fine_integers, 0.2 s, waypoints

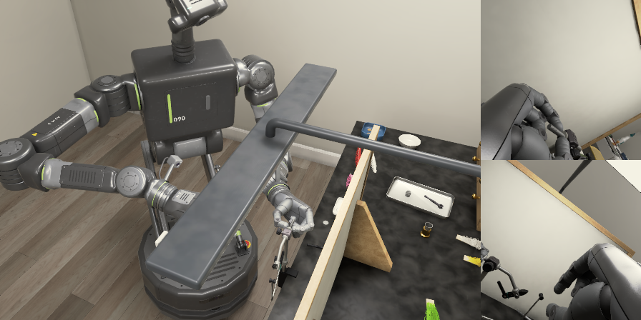R 593 -51 953, 43 48 -77, 57 52 64, 5, tips 15 32 125, 16 61 126, 7 44 75, -10 40 66, -22 39 59. L 590 102 896, 75 -66 8, -66 -75 0, 1, tips 18 -35 106, 18 -58 108, 7 -45 63, -10 -43 56, -22 -42 51. Camera 1148 -219 1597, -74 27 -61, 34 94 0
59285,-5089,95299,10837,25367,9517,501,1515,3243,12454,1576,6124,12577,666,4365,7457,-1008,4002,6602,-2175,3878,5937,58953,10188,89620,17212,-6421,18639,103,1790,-3513,10598,1843,-5765,10767,663,-4466,6298,-1005,-4305,5592,-2210,-4218,5102

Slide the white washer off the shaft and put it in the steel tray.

59283,-5105,95300,10838,25370,9510,495,1567,3222,12456,1657,6127,12579,665,4370,7466,-1016,4017,6567,-2147,3874,5934,58551,10527,89705,17216,-6422,18633,0,1870,-4091,10302,1960,-5222,10450,665,-4475,6300,-1020,-4326,5572,-2176,-4223,5113
